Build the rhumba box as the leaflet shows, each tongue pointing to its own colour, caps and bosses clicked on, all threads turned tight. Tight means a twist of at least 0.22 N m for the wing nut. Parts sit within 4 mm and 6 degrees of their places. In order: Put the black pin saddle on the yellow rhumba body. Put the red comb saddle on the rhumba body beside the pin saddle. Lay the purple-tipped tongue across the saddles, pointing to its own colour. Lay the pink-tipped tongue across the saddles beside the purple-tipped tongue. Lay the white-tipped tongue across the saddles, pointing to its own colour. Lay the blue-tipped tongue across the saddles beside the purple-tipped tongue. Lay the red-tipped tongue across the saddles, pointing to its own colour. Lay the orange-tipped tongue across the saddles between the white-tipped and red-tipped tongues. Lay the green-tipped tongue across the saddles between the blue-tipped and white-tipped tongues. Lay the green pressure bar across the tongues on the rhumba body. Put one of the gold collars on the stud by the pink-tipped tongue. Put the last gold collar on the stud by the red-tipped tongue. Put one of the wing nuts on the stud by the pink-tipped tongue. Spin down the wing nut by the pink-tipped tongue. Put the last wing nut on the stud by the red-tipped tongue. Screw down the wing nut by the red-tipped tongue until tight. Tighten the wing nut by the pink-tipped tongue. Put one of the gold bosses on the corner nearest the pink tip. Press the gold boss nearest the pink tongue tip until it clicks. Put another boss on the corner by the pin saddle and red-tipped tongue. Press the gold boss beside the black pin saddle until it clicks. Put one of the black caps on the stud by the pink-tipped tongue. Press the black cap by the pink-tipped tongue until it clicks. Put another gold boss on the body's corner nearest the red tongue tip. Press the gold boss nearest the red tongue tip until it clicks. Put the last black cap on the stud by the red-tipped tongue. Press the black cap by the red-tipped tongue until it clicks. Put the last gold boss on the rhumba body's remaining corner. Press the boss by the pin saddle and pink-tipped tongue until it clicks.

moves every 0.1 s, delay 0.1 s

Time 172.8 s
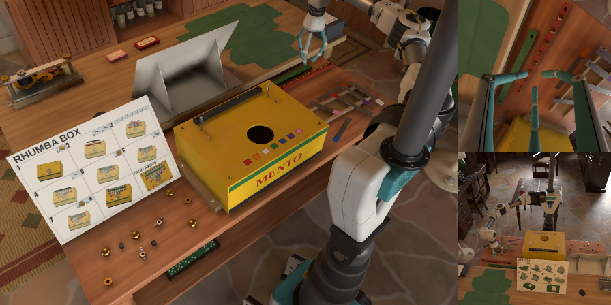C549 R582720570499600499559500419035t500476700i521512699m479512699e637647499

R515542513
R507533505501500500500
R503521501
R501511498
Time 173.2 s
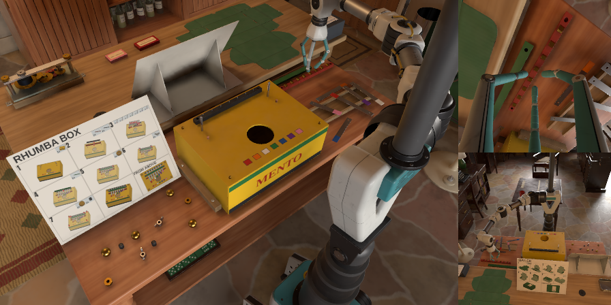C549 R589733577500600500559500420035t500476700i521512699m479512699e634652499

R500504498
hold
hold
hold
hold
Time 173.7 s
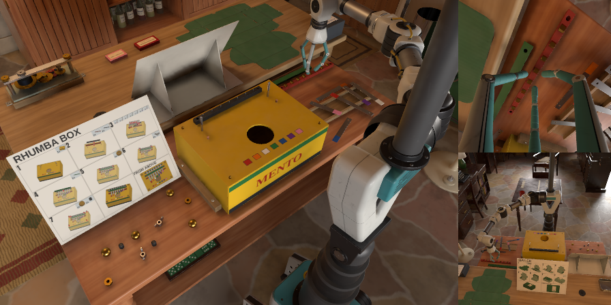C549 R589737577500600500559500419035t500476700i521512699m479512699e634654499

hold
R499505496t500497499i503501500m497501500
R498512495t500497499
R498518494t500498500i502501500
R498519495
R499517496
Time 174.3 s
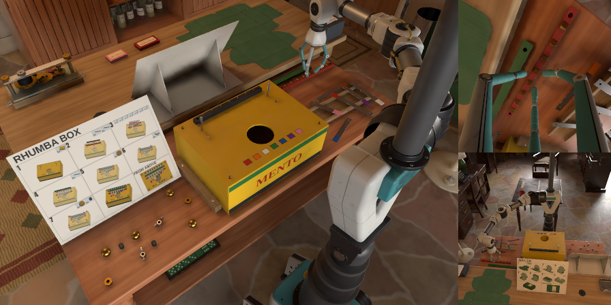C549 R588739576500600500559500419040t500473699i523513699m477513699e634655499

R500513497
R500507498
hold
hold
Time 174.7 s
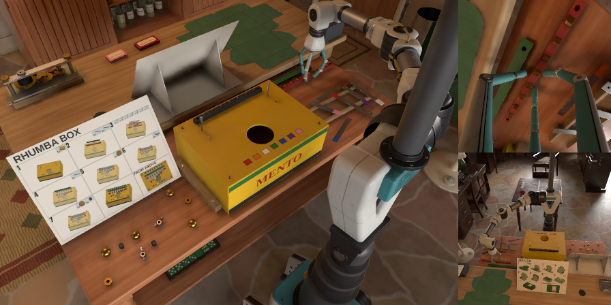C549 R588745576500600500559500419041t500473699i523513699m477513699e633657499

hold
hold
Rt500505500i496498500m504498500
hold
Rt500505500i496498500m504498500
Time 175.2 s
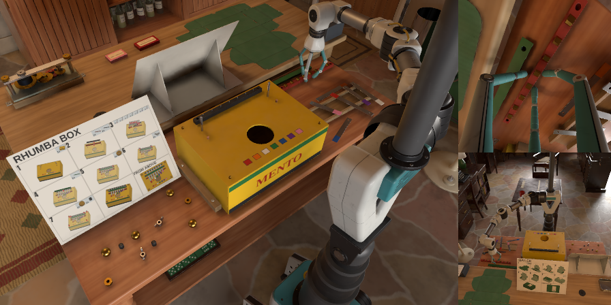C549 R588745576500600500559500419039t500474699i523513699m477513699e633657499

Rt500505500i496498500m504498500
Rt500505500i496498500m504498500
Rt500505500i496498500m504498500
Rt500499500i496497500m504498500
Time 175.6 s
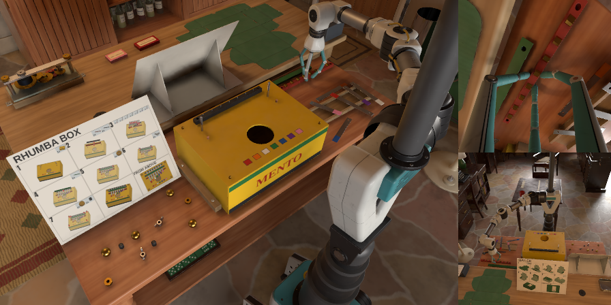C549 R588745576500600500559500419026t500481700i517510699m483510699e633657499

Rt500499500i496497500m499500500
Ri496497500
Rt500506499i497497499m504497499
Rt500513496i490493495m514492495
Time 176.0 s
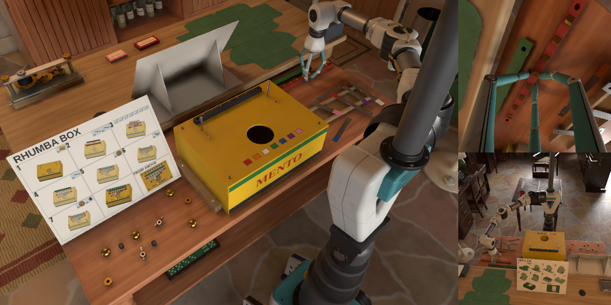C549 R588745576500600500559500419024t500480700i513509700m484510699e633657499

Rt500519494i482488492m521488492
Rt500520492i482486491m517487492
Rt500521493i488486494m509487496
Rt500519493i491485494m506486496
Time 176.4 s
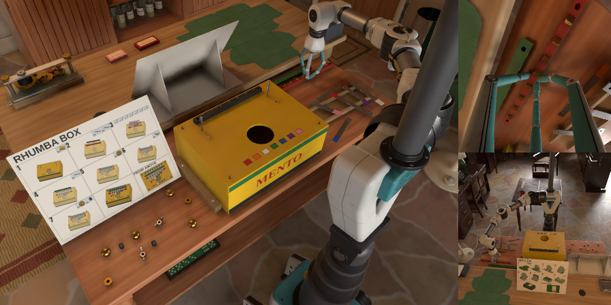C549 R588745576500600500559500419011t500483699i505508697m495508696e633657499

Ri486487493m513487494
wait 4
R500497498
hold
hold
R500487498
R500475498
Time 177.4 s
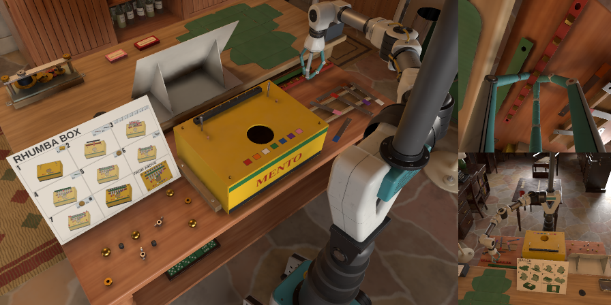C549 R588745576500600500559500419011t500483699i505508697m496508697e633657499

R500458498
R500444497
R499433496
R497427493
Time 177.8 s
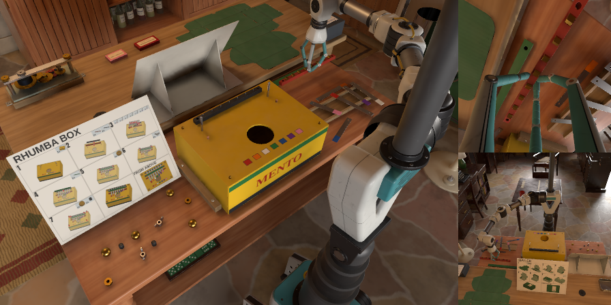C549 R588733575500600500559500419011t500483699i505508697m496508697e635653499

R493425488
R488426481e503471500
R481432471
R475440461
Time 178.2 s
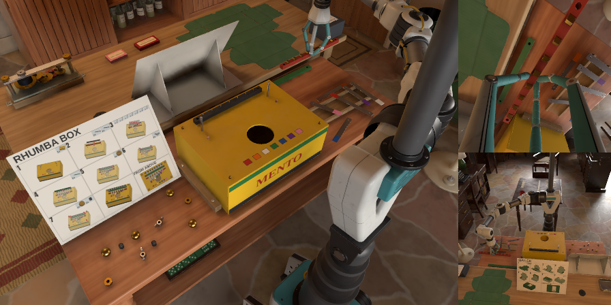C549 R586711572500600500559500419011t500483699i505508697m496508697e638645499

R468451451
R463461445
R460471441
R458479438
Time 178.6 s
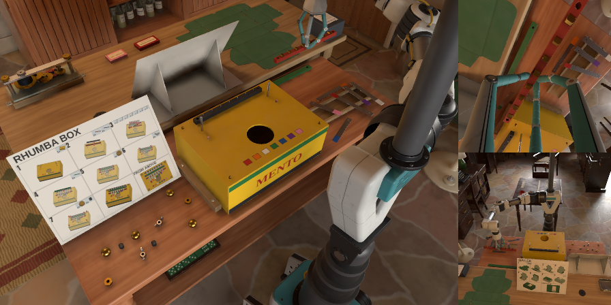C549 R576696558500600501559501419011t500483699i505508697m496508697e641639498

R458484437
R457487436499499500500
R457487436
R456488436e483496504
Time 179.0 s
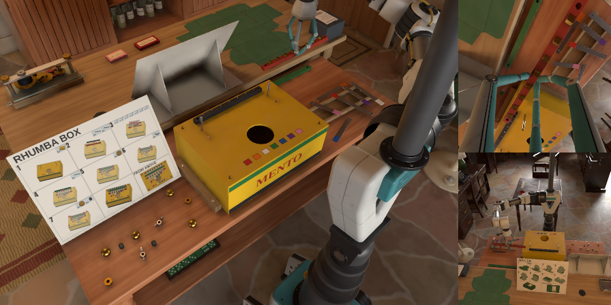C549 R563691539500600501560500420011t500483699i505508697m496508697e640638498

R457488436e481494504
R457488436
R457488436
R457488436
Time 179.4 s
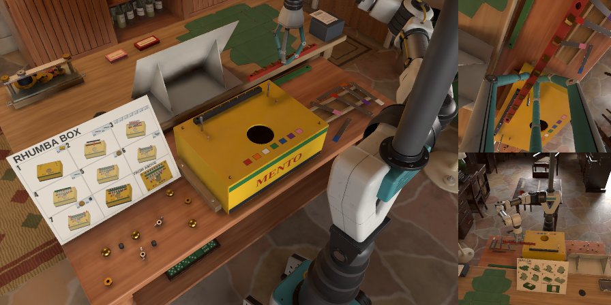C549 R549688519500600500560500420011t500483699i505508697m496508697e634636499

R457487436
R457487436
R457487436
R457489436
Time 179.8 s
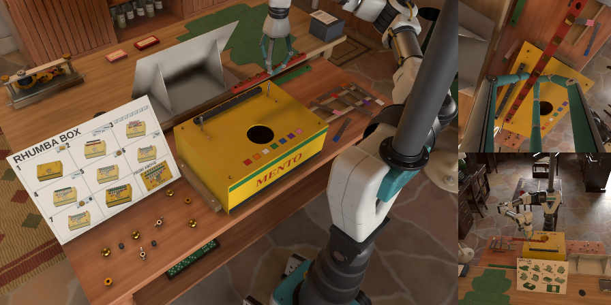C549 R537685502500600500560500420011t500483699i505508697m496508697e623634500

R457493436e455494499
R458501438500499500500e454494497
R462518444
R468535453
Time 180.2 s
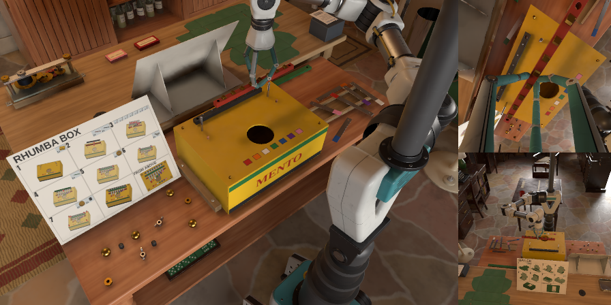C549 R522683481500600500560500420011t500483699i505508697m496508697e608632500

R478547467
R488549480499500501500
R495540490
R499529495
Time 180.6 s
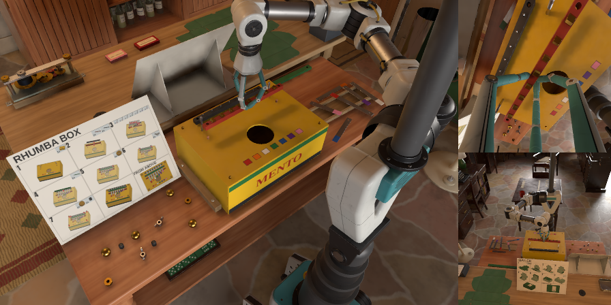C549 R515697470500600500561500420011t500483699i505508697m496508697e598636499

R500516497
R500507498
hold
hold
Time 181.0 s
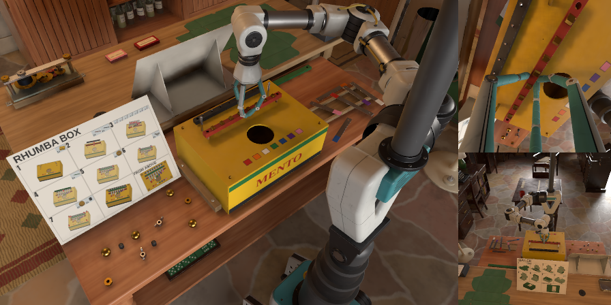C549 R515703470500600499561500420011t500483699i505508697m496508697e598640500

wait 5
R500500499
hold
hold
R500502499
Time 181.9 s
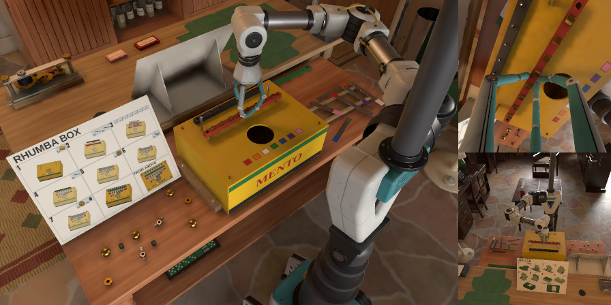C549 R515703470500600499561500420011t500483699i505508697m496508697e598641500

R500505499500500501500
R500508499
R500510499
R500510499
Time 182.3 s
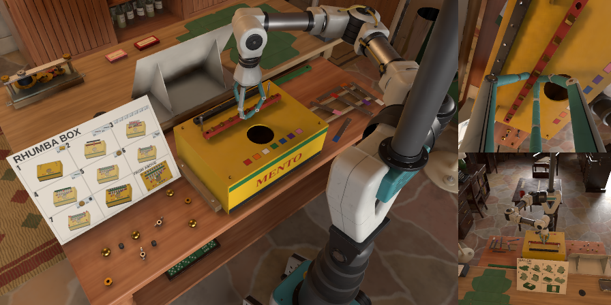C549 R515705470499600499561500420011t500483699i505508697m496508697e599641500

R500509498
hold
hold
R500500499
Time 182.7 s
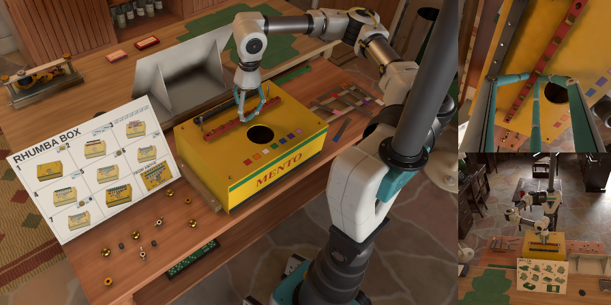C549 R515708470499600499561500421011t500483699i505508697m496508697e599643500

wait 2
Rt500509497i494493497m506493497
Rt500499500i500499500m500499500
Ri501500500m499500500
Rt500499500i501501500m499501500
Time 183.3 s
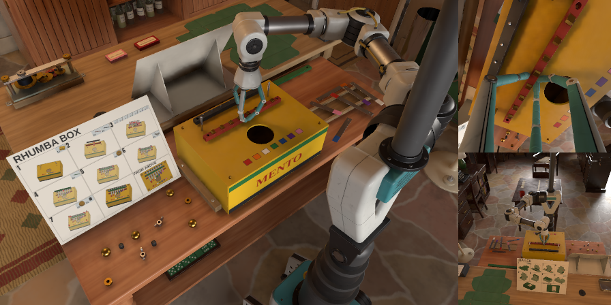C549 R515708470499600499561500421012t500481699i505508697m495508697e599643500

R500500499t500499500i502501500m498501500
Rt500498500i502501500m498501500
Rt500494500i511504501m489504501
Ri512503502m488503502
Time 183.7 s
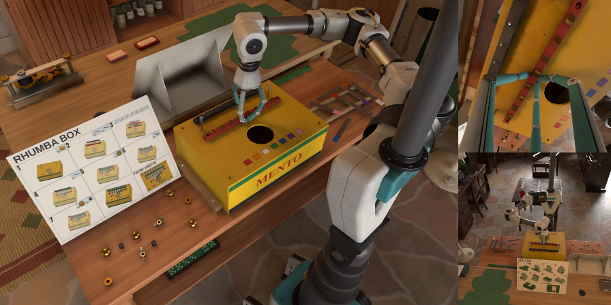C549 R515708470499600499561500420017t500479699i507510697m493510697e599643500

Rt500498501m490502502
Rt500501500i505500501m495500501
R500493498
R500484498t500501500
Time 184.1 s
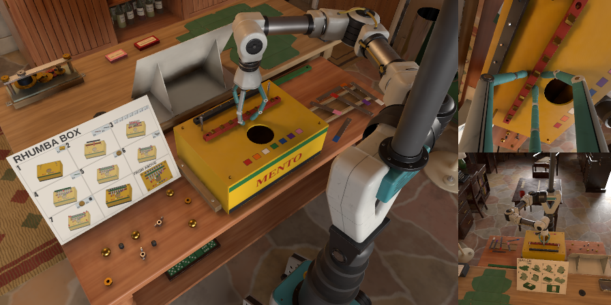C549 R515708470499600499561500420034t500475700i519512699m481513699e599643500

R502468500500499500500m499500500
R506453503500497500500
R517447509500493500500
R532451519500488500500
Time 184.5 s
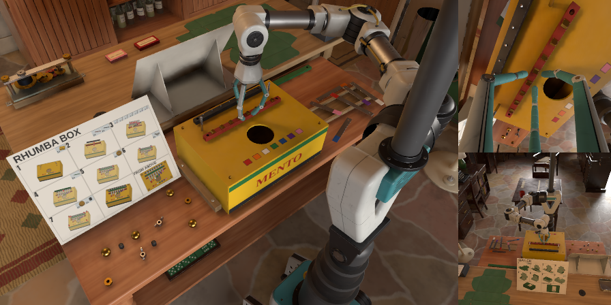C549 R516701471499600499561500421035t500476700i520512699m479512699e600640500

R547466527500483500500
R557484533500480500500
R562500536501478500500e569504499
R563510537501477499500
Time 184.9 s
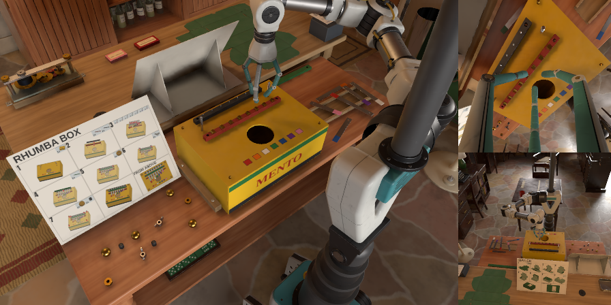C549 R528689478498600499573501431035t500476700i520512699m479512699e613636501

R564515538501477499500
R563517538501477499500
R563518538500477499500
R563518537500476500500
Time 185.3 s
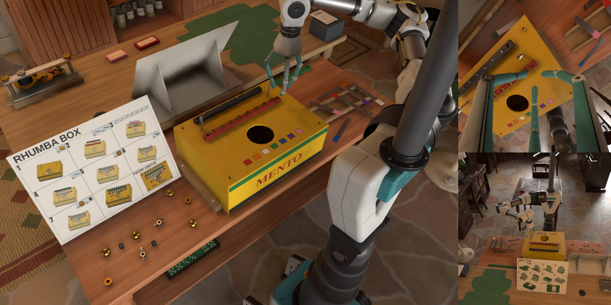C549 R547693491499600499587501451035t500476700i520512699m479512699e635639499

R564518537500476500500
R564518538501476500500
R564517538501477499500
R563517538501477499500
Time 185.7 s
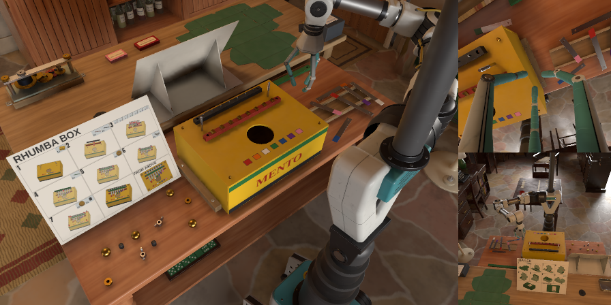C549 R565698501499600499596501472035t500476700i520512699m479512699e655642493

R563517537501477499500
R563517538501477500500
R564517537501476500500
R564517538501476500500
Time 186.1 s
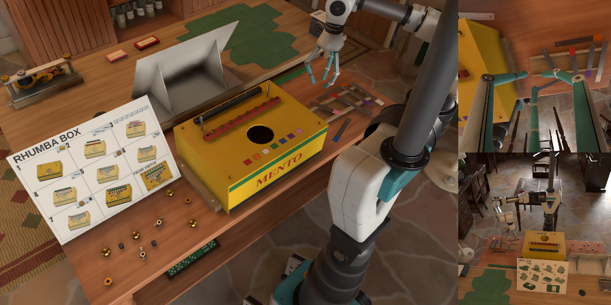C549 R584704514499600499600501496035t500476700i520512699m479512699e670644484

R564517538501476499500
R563517538501476499500
R564517538501477499500
R563517538501477500500
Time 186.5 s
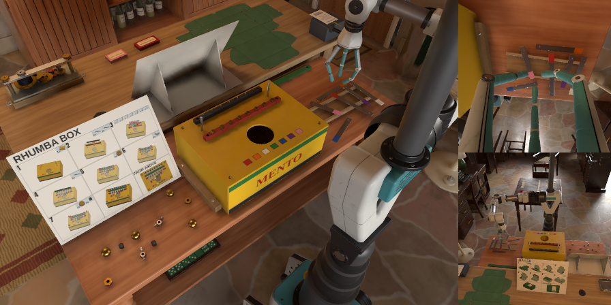C549 R604710526499600499598501522035t500476700i520512699m479512699e680644477

R562522536501478500500
R557530534501479500500
R547539527501482499500
R533545519501487499500
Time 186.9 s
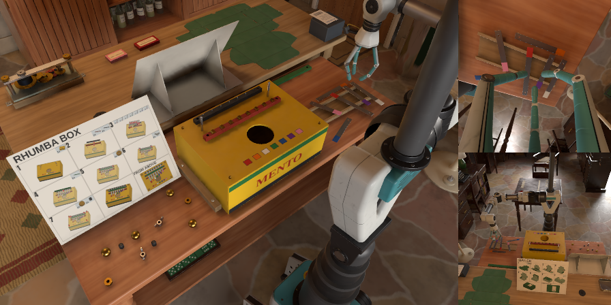C549 R626718540499600499588501547035t500476700i520512699m479512699e684643472

R520542510
R509534504
R503522500
R500511499
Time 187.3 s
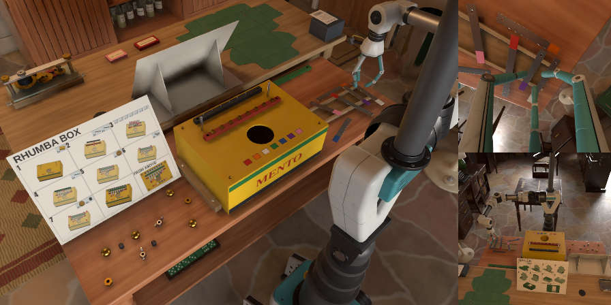C549 R635731545500600499583500556035t500476700i520512699m479512699e684644472

hold
hold
hold
hold
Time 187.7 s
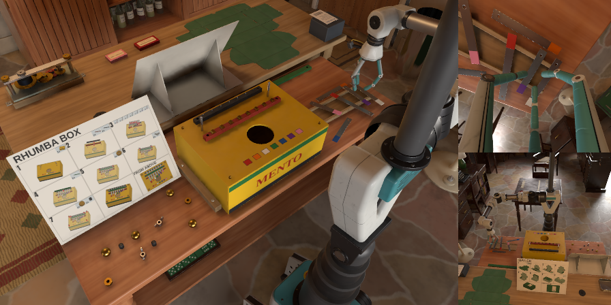C549 R635735545500600500582500557035t500476700i520512699m479512699e684644472

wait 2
R499504498500499500500t500498500i502501500m498501500
R498510497
R498515497
R498517497i501500500
R499514498
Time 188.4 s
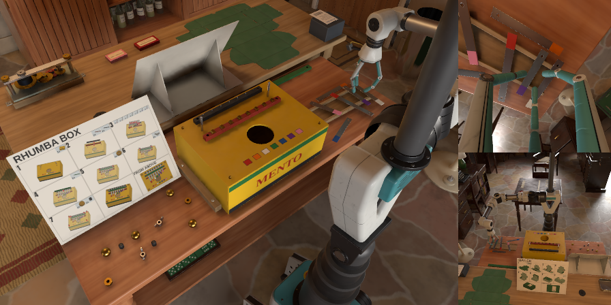C549 R634737545500600500582500557039t500474700i522513699m477513699e684645473

R500511498
R500506498
hold
hold
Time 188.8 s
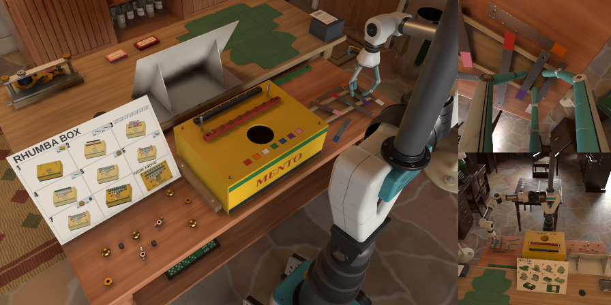C549 R634742545500600500582500557040t500474700i523513699m477514699e683645473

hold
hold
Rt500505500i496498500m504497500
hold
Rt500505500i496498500m504498500
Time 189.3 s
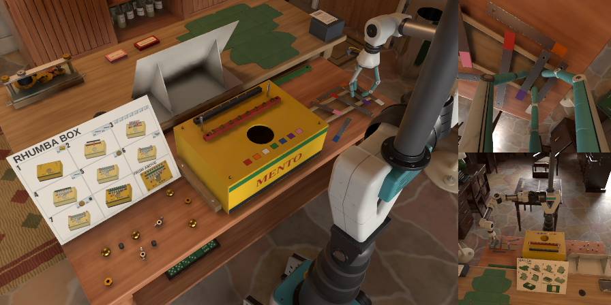C549 R634742545500600500582500557034t500477700i521512699m479512699e683645473

Rt500505500i496498500m504498500
Rt500505500i496498500m504498500
Rt500505500i496497500m504498500
Rt500500499i496497500m504497500
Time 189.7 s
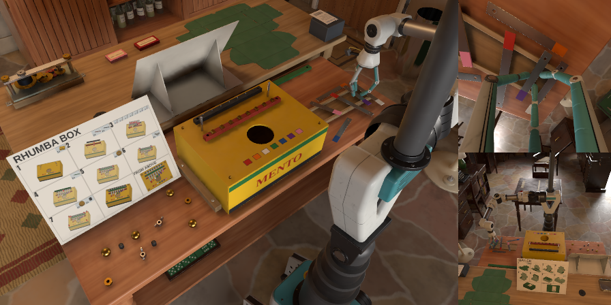C549 R634742545500600500582500557024t500482700i516510699m484510699e683645473

Ri496497500m504497500
Rt500499500i496497500m504497500
Ri496497500m504497500
Rt500499500i496497500m504497500
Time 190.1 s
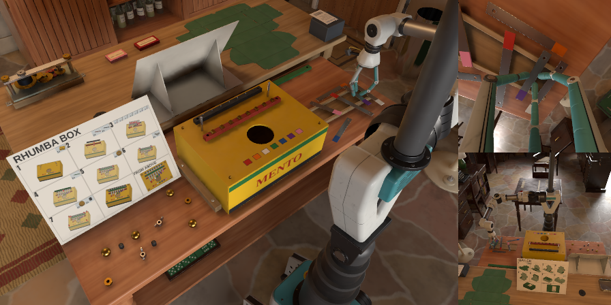C549 R634742545500600500582500557019t500481699i513508700m488508700e683645473

Ri495496500m504497500
Ri495496500m505496500
Ri495496500m505496500
Ri494496499m505496499
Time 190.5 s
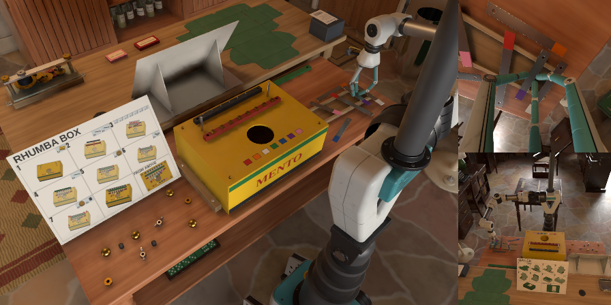C549 R634742545500600500582500557014t500479699i508506700m492506700e683645473

Ri497497499m503498499
Rt500509498i489493495m511493495
Rt500516495i481488490m519488490
Rt500519493i476485487m524485487
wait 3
R499490498
R496479497
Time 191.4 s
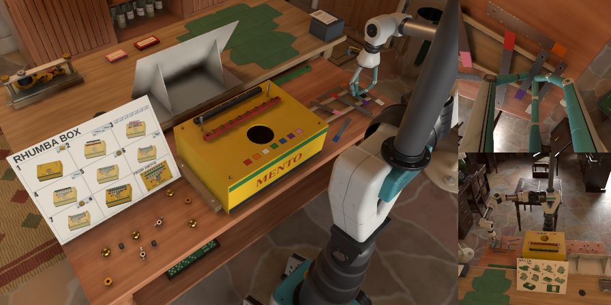C549 R634742545500600500582500557006t500482698i504504699m496504699e683645473

R486467493
R474459487
R460459479
R450462473500499500500
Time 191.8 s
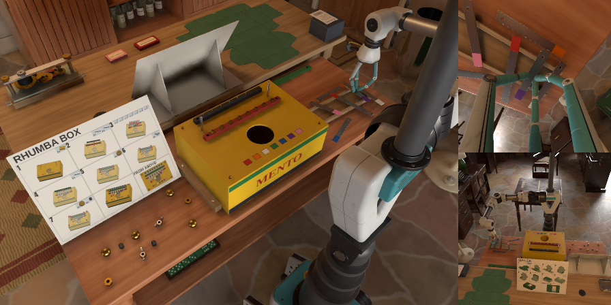C549 R631734543500600500582500557006t500482698i504504699m496504699e684644472

R444465470
R441467469
R440467468
R439467468
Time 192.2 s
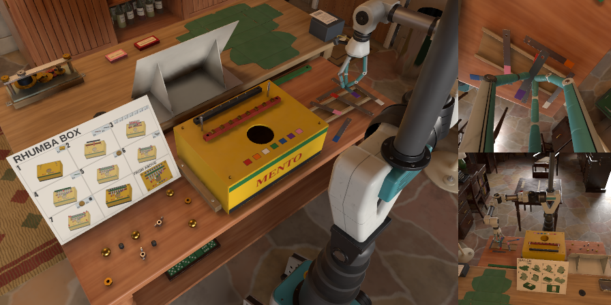C549 R615723535500600500581500558006t500482698i504504699m496504699e681644475

R440467468
R440467468499499500500
R440467468e468499524
R440467468e463499525
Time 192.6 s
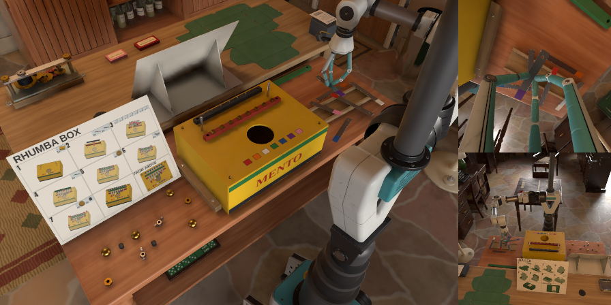C549 R596714526500600500581500558006t500482698i504504699m496504699e673646482

R440467468500499500500e460497525
R440468468
R440468468
R440468468
